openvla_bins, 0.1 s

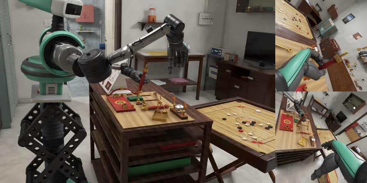R 155 -102 1099, 0 94 35, 34 -33 88, 96, tips 15 -12 123, 21 106 124, 4 106 125, -13 107 122, -28 104 102. L 31 -69 1543, 8 38 -92, -96 -23 -18, 15, tips 15 -29 124, 24 -58 125, 6 -60 126, -10 -43 56, -22 -42 51. Base. Camera 563, 3 -96 -29

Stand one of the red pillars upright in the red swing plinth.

128 128 128 128 128 128 255 128 128 128 128 128 128 128 128 128 128 128 128 128 128 128 112 133 124 123 137 120 0 128 128 128 128 128 128 128 128 128 128 128 128 128 128 128 128 128 128
